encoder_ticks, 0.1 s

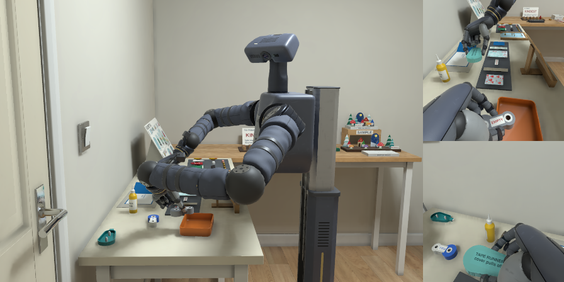R joints 76 53 -98 127 -149 41 -73, 466 -49 95, -4 61 -79, 100 6 0, 24, tips 15 21 124, 15 74 125, 6 45 63, -10 42 56, -22 42 51. L joints 50 61 -61 104 118 -72 -27, 383 183 79, -54 -20 -81, -35 94 1, 7, tips 15 -31 124, 15 -63 125, 7 -45 63, -10 -43 56, -22 -42 51. Torso joints 674. Base. Camera 299 1406 500, -1 -99 -16, -100 1 0
2915,2653,931,3492,356,2520,1219,24,15,21,124,15,74,125,6,45,63,-10,42,56,-22,42,51,2613,2740,1359,3236,3390,1227,1744,7,15,-31,124,15,-63,125,7,-45,63,-10,-43,56,-22,-42,51,674,0,0,2048

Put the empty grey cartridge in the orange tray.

2915,2653,931,3492,356,2519,1218,8,19,61,108,21,33,108,6,45,63,-11,42,56,-21,41,52,2612,2719,1351,3256,3392,1178,1709,0,18,-48,119,18,-46,119,7,-45,63,-10,-42,56,-21,-41,51,674,0,0,2048
